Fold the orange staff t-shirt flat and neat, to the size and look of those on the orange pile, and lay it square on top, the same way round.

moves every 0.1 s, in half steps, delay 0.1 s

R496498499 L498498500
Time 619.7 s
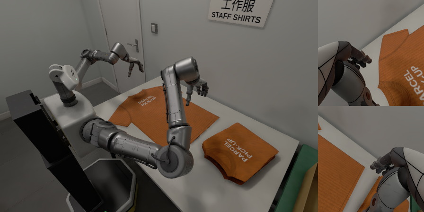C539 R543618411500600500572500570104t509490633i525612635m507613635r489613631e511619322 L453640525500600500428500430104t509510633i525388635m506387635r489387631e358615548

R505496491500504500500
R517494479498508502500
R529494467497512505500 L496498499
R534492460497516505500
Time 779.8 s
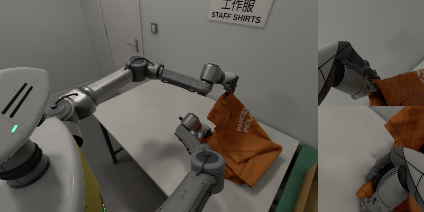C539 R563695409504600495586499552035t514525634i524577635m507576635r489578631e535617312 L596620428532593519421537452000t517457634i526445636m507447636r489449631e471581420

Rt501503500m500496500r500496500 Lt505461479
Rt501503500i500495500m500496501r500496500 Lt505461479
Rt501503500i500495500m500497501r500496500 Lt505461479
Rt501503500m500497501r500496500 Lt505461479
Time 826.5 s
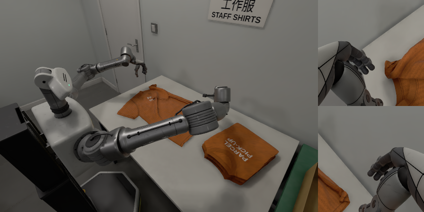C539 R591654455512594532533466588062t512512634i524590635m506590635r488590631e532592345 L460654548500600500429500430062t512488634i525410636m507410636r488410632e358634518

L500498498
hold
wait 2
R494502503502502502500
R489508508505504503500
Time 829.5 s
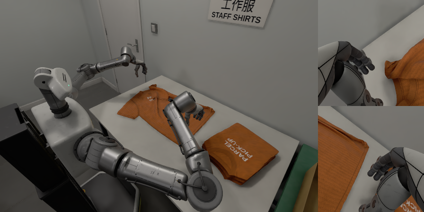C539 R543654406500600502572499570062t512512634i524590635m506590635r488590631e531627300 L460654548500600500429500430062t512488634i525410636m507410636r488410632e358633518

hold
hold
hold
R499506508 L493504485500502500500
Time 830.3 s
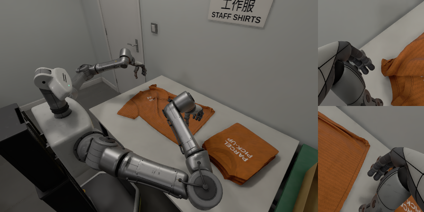C539 R543656407500600500571500570062t512512634i524590635m506590635r488590631e532630303 L458656543500600500427500431062t512488634i525410636m507410636r488410632e355635518

R502534526 L482532456500506500500
R502540526 L482538456500506498500
R500544526 L482544456500506498500
R502548524502498500500 L483548460500508500500
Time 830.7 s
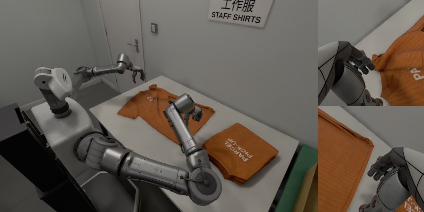C539 R544663413500600500571500571062t512512634i524590635m506590635r488590631e534636308 L455663535500600500425501434062t512488634i525410636m507410636r488410632e349639517

R501550520 L486550464500508500500
R501554516502498498500 L489552469500508500500
R500556514 L489554473500506500500
R500554512 L490554479500506500500
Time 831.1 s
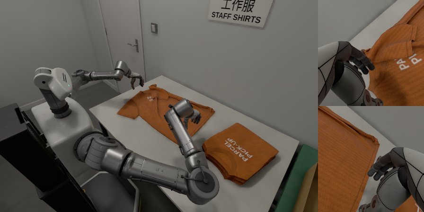C539 R544674418500600500570500571062t512512634i524590635m506590635r488590631e534644312 L452674528501600501421501438062t512488634i525410636m507410636r488410632e344644516

R499552508500498500500 L493552485
R499550506 L494550489500504500500
R498548502 L497546492
R498542500 L497542494
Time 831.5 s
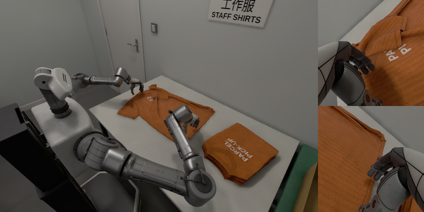C539 R545685420500600500569500572062t512512634i524590635m506590635r488590631e533651313 L451685524501600501419501441062t512488634i525410636m507410636r488410632e342650514

R498534500 L497534496
R500518500 L498520498
Le500500500
hold
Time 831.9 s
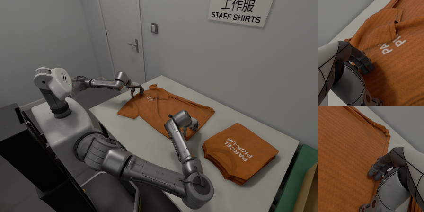C539 R545692420500600500569500572062t512512634i524590635m506590635r488590631e532655313 L451692524501600501419501441062t512488634i525410636m507410636r488410632e341655513

hold
R498500498 L500500498
R498502498 L500502498
R498504498 L498504498
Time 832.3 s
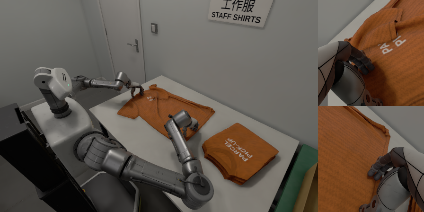C539 R545693420501600500569499572062t512512634i524590635m506590635r488590631e532655313 L451692524501600501419501441062t512488634i525410636m507410636r488410632e341654513

R500504500 L498504498
R500504500 L498506498
R498504498 L500506498
R498506498 L500506500
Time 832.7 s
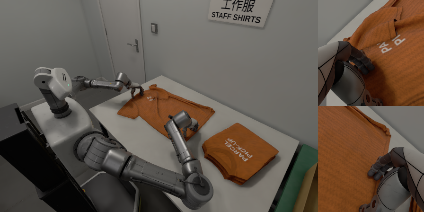C539 R545694420501600500569499572062t512512634i524590635m506590635r488590631e532656313 L451694524501600501419501441062t512488634i525410636m507410636r488410632e341655513

R498506498 L498506500
R500506500 L498506500
R500506500 L498506498
L498508498
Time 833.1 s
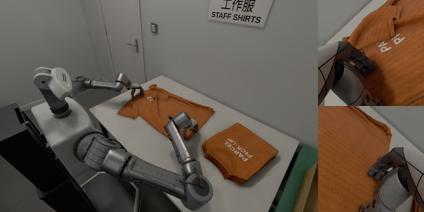C539 R545695420501600500569499572062t512512634i524590635m506590635r488590631e531657313 L451695524501600501419502441062t512488634i525410636m507410636r488410632e341655513

hold
L498506500
Rt500501500i501500500m501500500
Lt500500501
Ri501501500
L498504500
Ri500501500 Lm500500499
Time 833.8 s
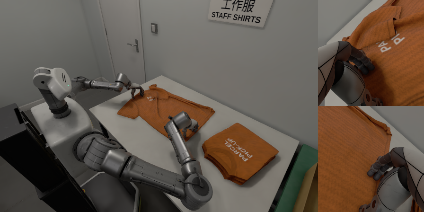C539 R545695420501600500569499572062t512511634i525589635m507589635r488590631e532657313 L451695524501600501419502441061t512488634i525410636m507410635r488410632e341656513

Rt500502500m500501501
R498504498
Li499500499
Ri500499500m499500500r500499500 Lt500497500i499503500m500501501r500503500
R500504500t501504500i500496500m500496500r500496500 L500504500t501484498i499509499m500504500r500505500
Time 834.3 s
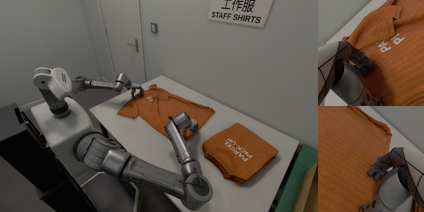C539 R545695420501600500569499572062t512512634i525590635m507590635r488590631e531657313 L451695524501600501419501441061t512488634i525410635m507410634r488410632e341655513

R502504502t501505500i500495500m500495500r500495500 L502504502t502469494i499517498m500509499r500505500
R503504504i500495500m500495500r500495500 L503504504t504458488i499524496m500514498r500505500
R503504504t501505500i500495500m500495500r500495500 L503504504t503466488i499523495m500515497r500507500
R503504504i500495500m500495500r500495500 L503502504t501478491i499519495m500514498r500509500
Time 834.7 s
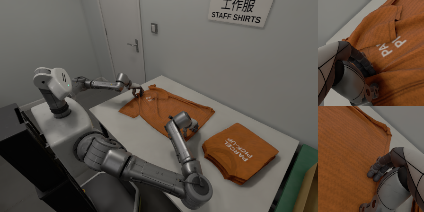C539 R545695421501600500569499572055t513514634i525585635m507585635r488585631e532657313 L452695524501600501419501441012t518454628i523430633m507422633r489416632e342656513

R503504504t501505500i500495500m500495500r500495500 L505502503t499488496i499515496m500511499r500511500
R505504503i500495500m500495500r500495500 L505504503t500487495i499515496m500509499r500511500
R505504503t501505500i500495500m500495500r500495500 L505504503t500485494i499517495m499509499r500509500
R505504503t501505500i500495500m500495500r500495500 L505506503t500483492i499518494m499509498r500507500
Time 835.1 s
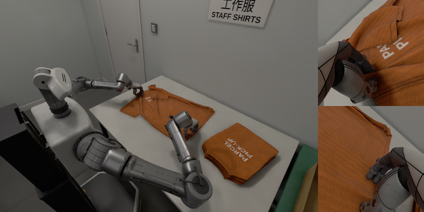C539 R546695422501600500569499572046t513517634i525579635m507579635r488579631e532657314 L453695525501600501419502441001t519450627i523434633m507432633r489429632e343656513

R503506504t501505500i500495500m500495500r500495500 L505506503t501482492i499519494m499509498r500505500
R503506504t501505500i500495500m500495500r500495500 L505508503t501481491i498519493m500509497r500504500
R503506504t501505500i500495500m500495500r500495500 L505508503t501480491i498520493m500510497r500504499
R505506505t501505500i500495500m500495500r500495500 L507506503t502478489i498520492m500510496r500504499
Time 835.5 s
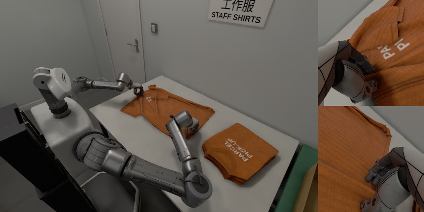C539 R547695423501600500569499572037t514521634i525574635m507574635r488573632e532657315 L454695526501600501419502441001t519451628i524435634m506434634r489435632e344656513

R505506505t501505500i500495500m500495500r500495500 L505506503t502478489i498521492m500510496
R505506503t501505500i500495500m500495500r500495500 L505508503t502477489m500511496r500503500
R503506504t501506500i500495500m500496500r500494500 L505506503t502477489
R503506504t501506500i500495500m500495500r500494500 L505506505t502477488i498522491r500503500
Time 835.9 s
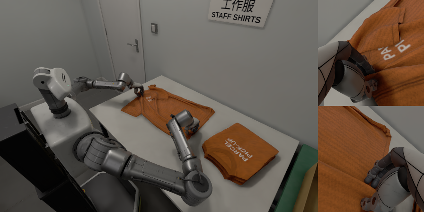C539 R548695424500600500569499572027t514525634i525568635m507568635r489566632e532657316 L455695527501600501419502441000t519451629i523435635m506435635r489437632e345656513

R503506506t501506500i500495500m500495500r500494500 L505506505t502476488i498523491m500511495r500503499
R505506505t501506500i500495500m500495500r500494500 L505506503t502476488r500503499
Rt501506500i500495500m500495500r500494500 L505506503t502476487m499511495
R503506504t501506500i500495500m500495500r500494500 L505508503t502475487i501524490m499511495r500502500
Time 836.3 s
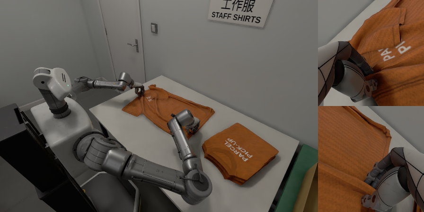C539 R549695425500600500569500572016t515530634i525561635m507562635r489559632e532658318 L456695527501600501419502441000t519451630i520435635m507436635r489439632e346656513

R505506503t501506500i500495500m500495500r500494500 L505508503t502475487
Rt501507500i500495500m500495500r500495500 L503506504t502475487
Rt501507500i500495500m500495500 Lt502475487r500502499
R500506500t501503500i500494499m500495500 L500506500t502475487
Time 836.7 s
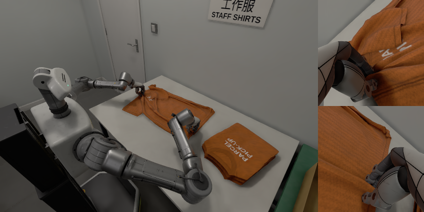C539 R550695425500600500569499572006t516534635i525556636m507557636r488552632e533658318 L457695528501600501419502441000t519451630i522435635m506436635r488440632e347657513

Rt501507498i499496499m500498499 Lt502475487m500512495
Rt503524492i497488495m499494497 Lt502475487
Rt505539483i494482491m499490494 Lt502475487
Rt506544478i493478488m499488493 L500504500t502475487
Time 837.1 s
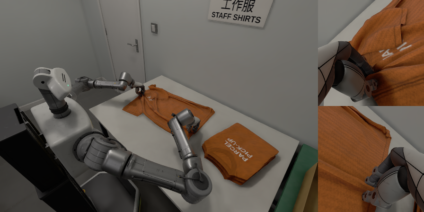C539 R550695426500600500569499572001t516536635i525552635m507554635r489551632e533658318 L457695528501600501419502441000t519451630i522435635m507436635r488440632e347657513

Rt506543478i493479489 Lt502474487i500525490
Rt506543478 Lt502474487r500502500
Rt506543479 Lt503474486
Rt506543478m496486493 Lt503473486i495525489m499514494r500504499
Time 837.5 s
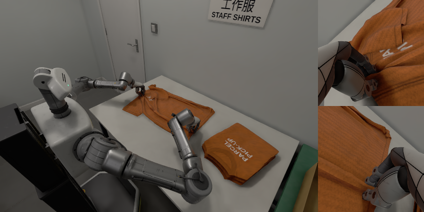C539 R550695426501600500569499572000t516537634i525552635m509555635r489551632e533658318 L457695528501600501419502441000t518452630i527435636m507436636r488439632e347656513

Rt506543478i493478488 Lt503472485
Rt506543478 Lt503472485i495525489
Rt506543478 L498506498t503472485i500526489
Rt506543478 Lt503472485
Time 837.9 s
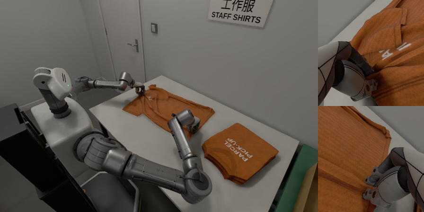C539 R550695426501600500569499572000t516538634i526552635m506555636r489551632e533658318 L457695528501600501419502441000t518452630i523435636m507437636r488442632e347656513

Rt506543478 Lt503472485
Rt506543478 Lt503472485
Rt506543478 Lt503472485
Rt506543478 Lt503472485
R500498498t506543478 L498498500500498500500t503472485
R498486498t506543478 L498488500t503472485
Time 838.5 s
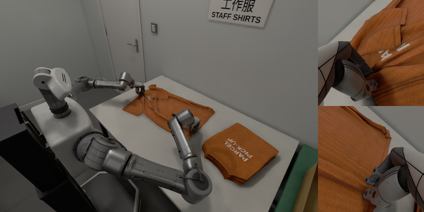C539 R550695426501600500569499572000t516538634i526552635m505555636r489551632e533658318 L457695528501600501419502441000t518452631i518435636m506438636r488442631e347656513

R498474498t506542478 L498474498500498500500t503472485
R498464498502502500500t506541479m500487493 L497462496500498500500t503472485
R497458496t505541479 L497456496500496500500t503472485
R495454497t505541479 L495456497t503472485
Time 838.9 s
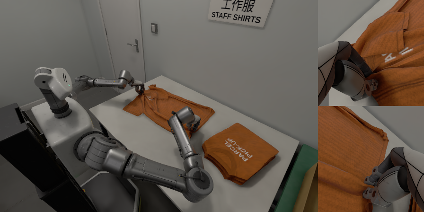C539 R550690426500600501570499572000t517540634i526553635m506553635r489551632e533656318 L457689528501600501420502440000t518452631i518435636m506438636r488443631e347654514

R495452495t506541479 L493454497500496502500t503472485
R495450495t506541479 L491450495500496502500t503472485
R495448493t506541479 L491448493498496500500t503472485
R493448493498502500500t506541478 L488446492500496500500t503472485
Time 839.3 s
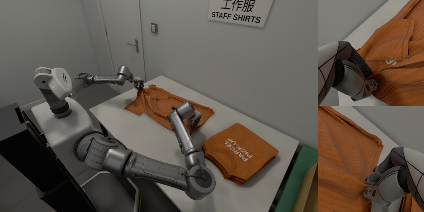C539 R549680425501600501570499572000t517541634i526553635m506553635r489551632e534651318 L456680527501600501422501438000t518452631i518435636m506438636r488443631e348650515

R490446491t506541478 L486448490500496500500t503472485
R490446490t506541478 L484446491500496500500t503472485
R490448488t506541478 L482448489498496500500t503472485
R487448486t506541478 L480448487498496500500t503472485
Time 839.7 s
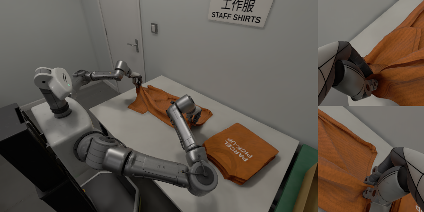C539 R548670423501600500571499571000t517541634i526553635m506553635r489551632e536645319 L453670526501600501423501436000t518452631i518435636m506438636r488442631e347644516

R485450486t506541478 L479448485500496502500t503472485
R487452486500502502500t506541478 L477452486500496502500t503472485
R487454486t506541478 L477454486500496500500t503472485
R485456484t506541478 L475458486500494500500t503472485
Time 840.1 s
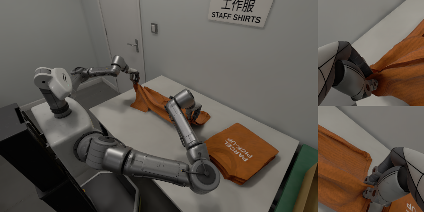C539 R545660421500600501571500570000t517541634i526553635m506553635r489551632e536639318 L449660523500600500425500434000t518452631i518435636m506438636r488443631e345638517

R485460484t506541478 L475462484t503472485
R485464484t506541478 L475464484498496502500t503472485
R485466484t506541478 L477466484t503472485e490472500
R485470484500502500500t506541478e500478498 L477470486500498500500t503472485
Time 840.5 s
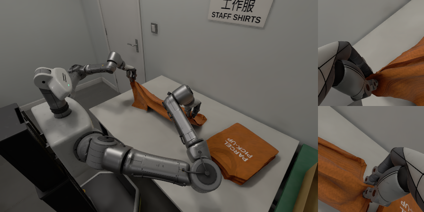C539 R542652418500600501571500570000t517541634i526553635m506553635r489551632e536634316 L444652520500600500427500431000t518452631i518435636m506438636r488443631e342633517

R487474486t506541478e499478496 L478474488500498500500t503472485e488482500
R488476488t506541478 L480476487500496500500t503472485
R490488491t506541478 L486486490t503472485
R497490494t506541478 Lt503472485
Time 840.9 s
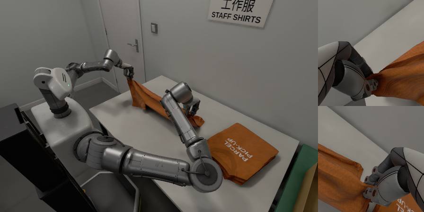C539 R540647415500600501572500570000t517541634i526553635m506553635r489551632e536630315 L440647517500600500429500430000t518452631i518435636m506438636r488443631e339629516

Rt506541478 L498498498t503472485
Rt506541478 Lt503472485
Rt506541478 Lt503472485
Rt506541478 Lt503472485
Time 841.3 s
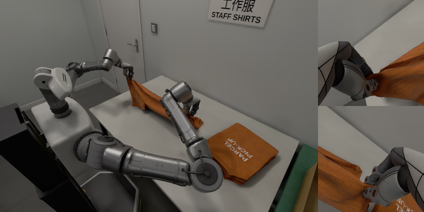C539 R540647415500600501572500570000t517541634i526553635m506553635r489551632e536630314 L440647517500600500429500430000t518452631i518435636m506438636r488443631e339628516

Rt506541478 Lt503472485
R498494498t506541478 L498494498t503472485
R498488498t506541478e501490506 L498486498t503472485e504490499
R498478498t506541478e501482504 L498478498t503472485e502482502
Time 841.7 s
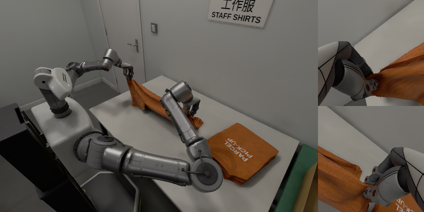C539 R540646415500600501572500570000t517541634i526553635m506553635r489551632e536630314 L440647517500600500429500430000t518452631i518435636m506438636r488443631e339628516

R498470498t506541478e501474504 L498472498t503472485e502474500
R498466498t506541478e501468504 L498466498t503472485e502468502
R500460498t506541478e501462504 L498458498t503472485e502460500
R500450498t506541478e501458506 L500450498t503472485e506456501
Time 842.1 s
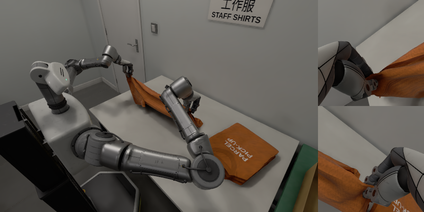C539 R540640415500600501572500570000t517541634i526553635m506553635r489551632e536624314 L440640517500600500429500430000t518452631i518435636m506438636r488443631e339622516

R498444498t506541478e501454506 L498444498t503472485e506454501
R498448498t506541478e501456506 L498448498t503472485e507458503
R498454498t506541478e501458504 L498454498t503472485e504460501
R500454498t506541478e501458504 L500452498t503472485e504456501
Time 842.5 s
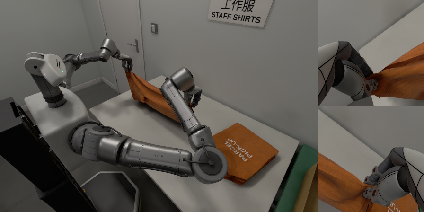C539 R540630415500600501572500570000t517541634i526553635m506553635r489551632e536615315 L440630517500600500429500430000t518452631i518435636m506438636r488442631e339613516

R500450498t506541478e501454504 L498450498t503472485e504454501
R498450498t506541478e501454504 L498450498t503472485e502456502
R498452498t506541478e501456504 L498452498t503472485e504456501
R498452498t506541478e501456504 L498452498t503472485e504456501
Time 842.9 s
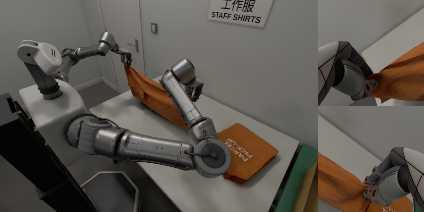C539 R540620415500600501572500570000t517541634i526553635m506553635r489551632e536605315 L440620517500600500429500430000t518452631i518435636m506438636r488443631e339603516

R498448498t506541478e501454506 L498448498t503472485e504454501
R498450498t506541478e501454504 L498450498t503472485e504454501
R500452498t506541478e501454504 L498452498t503472485e504454501
R499452496t506541478e501454504 L498452498t503472485e504454501
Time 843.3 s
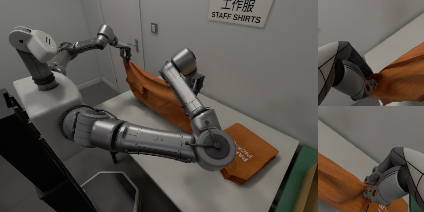C539 R540611415500600501572500570000t517541634i526553635m506553635r489551632e536595315 L440610517500600500429500430000t518452631i518435636m506438636r488443631e339593516

R498448498t506541478e501454504 L498450498t503472485e504454501
R498448498t506541478e501454506 L498448498t503472485e504454501
R498448498t506541478e501454506 L498448498t503472485e504454501
R498450498t506541478e501454504 L498448498t503472485e504454501
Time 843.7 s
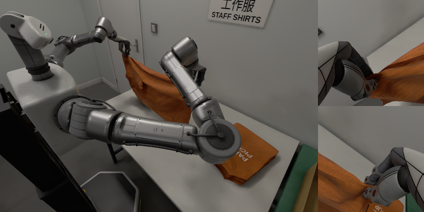C539 R540600415500600501572500570000t517541634i526553635m506553635r489551632e536585315 L440600517500600500429500430000t518452631i518435636m506438636r488443631e339583516

R498454498t506541478e501456504 L498454498t503472485e504456501
R497454496t506541478e501456504 L498454498t503472485e504456501
R499452496t506541478e501456504 L500452498t503472485e504456501
R500454498t506541478e501458504 L498454498t503472485e504458501
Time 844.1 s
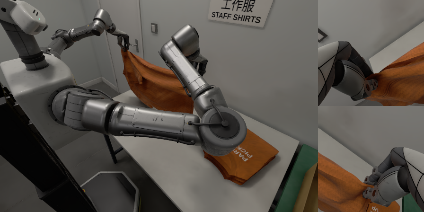C539 R540591415500600500572500570000t517541634i526553635m506553635r489551632e536576315 L440591517500600500429500430000t518452631i518435636m506438636r488443631e339574516

R498452498t506541478e501456506 L498452498t503472485e504458501
R498450498t506541478e501456506 L498450498t503472485e504456501
R498450498t506541478e501454506 L498450498t503472485e504454501
R498450498t506541478e501456506 L498450498t503472485e504454501
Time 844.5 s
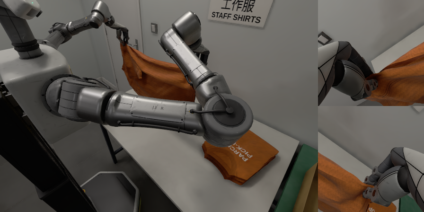C539 R540581415500600501572500570000t517541634i526553635m506553635r489551632e536566315 L440581517500600500429500430000t518452631i518435636m506438636r488443631e339564516

R498448498t506541478e501454506 L498448498t503472485e504454501
R497452496t506541478e501456506 L498452498t503472485e504458501
R497454496t506541478e501456504 L498454498t503472485e504458501
R498452498t506541478e501456504 L498452498t503472485e504456501
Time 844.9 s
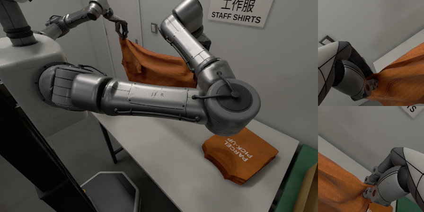C539 R540572415500600500572500570000t517541634i526553635m506553635r489551632e536556315 L440572517500600500429500430000t518452631i518435636m506438636r488443631e339554516

R500452498t506541478e501456506 L498452498t503472485e504456501
R500456498t506541478e501458504 L498456498t503472485e504458501
R498464498t506541478e500462502 L498464498t503472485e502464502
R497472496t506541478e501472504 L497472496t503472485e504472499
